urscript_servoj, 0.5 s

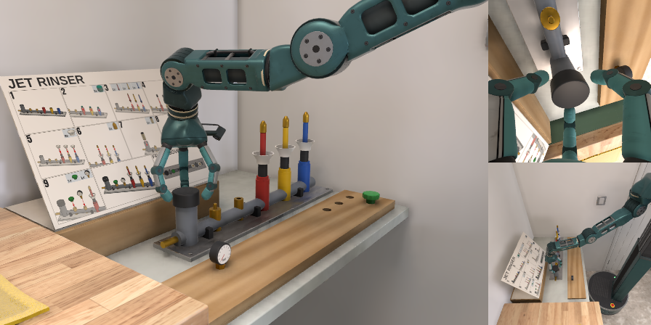R joints -37 55 34 -21 -76 -121, 534 336 95, -25 8 -97, -91 32 26, 66, tips 0 -41 152, 36 21 153, -36 21 152. Torso joints 730. Base. Camera -284 673 382, 84 -48 -25, -50 -87 0
servoj([-0.6484, 0.9589, 0.5975, -0.3705, -1.3235, -2.1106])
rq_move(142)
set_thumb([0.000, -0.041, 0.152])
set_index([0.036, 0.021, 0.153])
set_middle([-0.036, 0.021, 0.152])
set_torso([0.730])
set_base([0.000, 0.000, 0.0000])

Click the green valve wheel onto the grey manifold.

servoj([-0.6006, 0.8092, 1.0387, -0.3838, -1.5924, -2.1829])
rq_move(170)
set_thumb([0.000, -0.031, 0.151])
set_index([0.025, 0.015, 0.151])
set_middle([-0.026, 0.015, 0.151])
